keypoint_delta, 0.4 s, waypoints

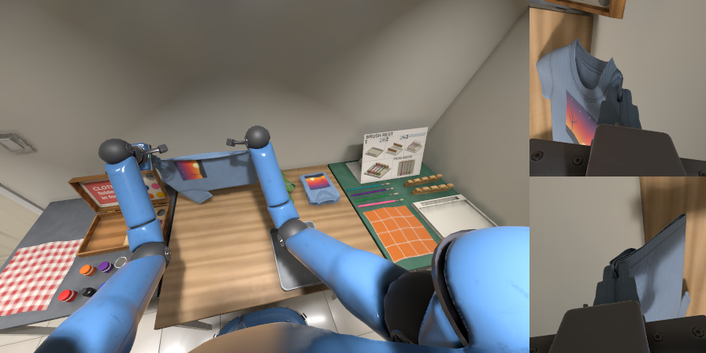R -52 489 603, -13 75 65, 15 66 -73, 5. L -444 488 534, -12 75 65, -14 -66 74, 4. Base. Camera 845, 0 74 68, 100 0 0

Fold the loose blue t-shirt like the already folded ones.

R498489507499494504497489512 L498490506499494506497490514
